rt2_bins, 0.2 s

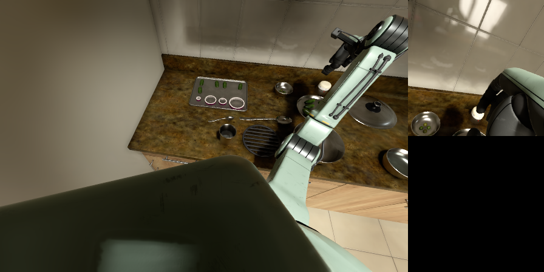R 652 494 1144, 1 29 -96, 79 58 19, 16, tips 22 32 128, 23 81 131, 8 52 89, -13 49 79. Base. Head 76 58. Camera 47 67 1526, 13 52 -85, 97 -24 0

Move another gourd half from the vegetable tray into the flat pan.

0 128 128 128 128 128 128 220 128 128 128 128 128 128 128 128 128 128 128 128 138 128 149 128 128
